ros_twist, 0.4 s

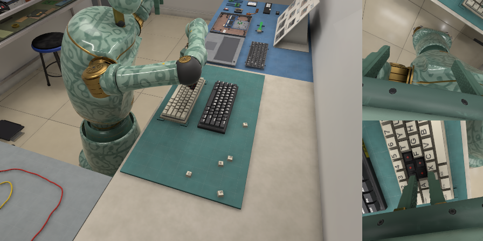R 457 -21 55, -7 -25 -97, -97 25 1, 20. L 301 176 292, 0 0 -100, 0 -100 0, 110. Base. Camera 479 -936 697, -5 71 -70, 100 7 0

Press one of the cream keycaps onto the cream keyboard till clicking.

right_twist: {linear: {x: 0.000, y: 0.002, z: -0.004}, angular: {x: 0.00, y: 0.00, z: 0.00}}
right_gripper: {position: 0.007}
left_twist: {linear: {x: 0.000, y: 0.000, z: 0.000}, angular: {x: 0.00, y: 0.00, z: 0.00}}
left_gripper: {position: 0.110}
cmd_vel: {linear: {x: 0.000, y: 0.000}, angular: {z: 0.000}}
